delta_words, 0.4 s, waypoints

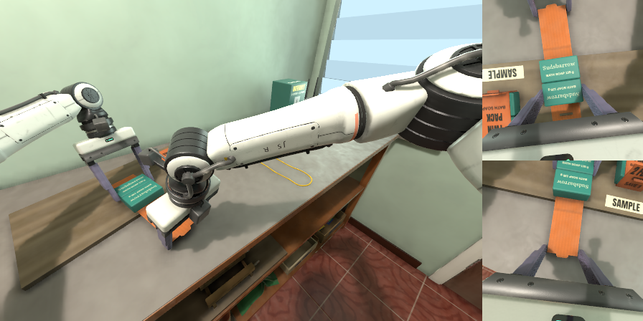R -138 371 252, -27 94 21, 58 -1 81, 82. L -323 359 386, 21 96 -15, -58 0 -81, 92. Base. Camera 390, 0 56 83, 100 0 0

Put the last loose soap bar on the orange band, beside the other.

R left 1 up 6 tipaway 0 close 7 L down 5 tipaway 0 close 4 B500500500
